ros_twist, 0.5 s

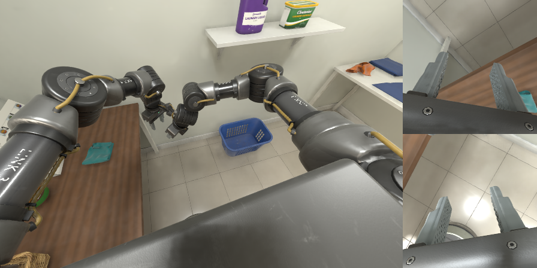R 565 -22 224, 38 31 -87, 63 -78 0, 50. L 648 42 222, 11 8 -99, -62 79 0, 54. Base. Camera 120 -23 784, 56 -19 -81, -32 -95 0

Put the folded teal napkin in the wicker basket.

right_twist: {linear: {x: 0.000, y: 0.000, z: 0.000}, angular: {x: 0.00, y: 0.00, z: 0.00}}
right_gripper: {position: 0.050}
left_twist: {linear: {x: 0.000, y: 0.000, z: 0.000}, angular: {x: 0.00, y: 0.00, z: 0.00}}
left_gripper: {position: 0.054}
cmd_vel: {linear: {x: 0.239, y: -0.001}, angular: {z: -0.011}}
